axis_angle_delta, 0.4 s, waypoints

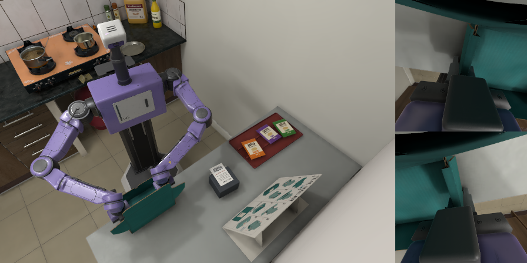R 511 -267 17, 2 -2 -100, 12 -99 2, 13. L 482 -27 19, -1 4 -100, 11 -99 -4, 15. Base. Camera 1041 -154 1215, -54 30 -78, 50 87 -1

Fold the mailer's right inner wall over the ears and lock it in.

right position: 0.0 -0.8 -2.1; rotation: -0.96 0.21 -0.20 2.4; gripper: 1.2
left position: 0.0 0.4 -0.6; rotation: 0.95 0.21 -0.24 2.1; gripper: 1.3
base: 0.0 0.0 0.1
